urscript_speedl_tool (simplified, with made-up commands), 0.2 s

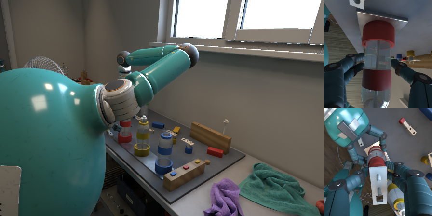R -157 306 918, 3 100 5, 96 -4 27, 26, tips 0 -24 145, 12 21 146, -12 18 146. L -164 415 927, 65 54 -54, 64 1 77, 51, tips 0 34 145, 12 -33 147, -12 -35 146. Base. Camera 510, 2 31 95, 100 -8 0

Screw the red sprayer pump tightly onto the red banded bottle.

right: speedl(in_tool([-0.002, -0.003, 0.003, -0.07, -0.11, 2.20]), a=5)
right: rq_move(233)
right: set_thumb([0.000, 0.000, 0.000])
right: set_index([0.000, 0.000, 0.000])
right: set_middle([0.000, 0.000, 0.000])
left: speedl(in_tool([0.000, 0.000, 0.000, 0.00, 0.00, 0.00]), a=5)
left: rq_move(182)
left: set_thumb([0.000, 0.000, 0.000])
left: set_index([0.000, 0.000, 0.000])
left: set_middle([0.000, 0.000, 0.000])
set_base([0.000, 0.000, 0.00])
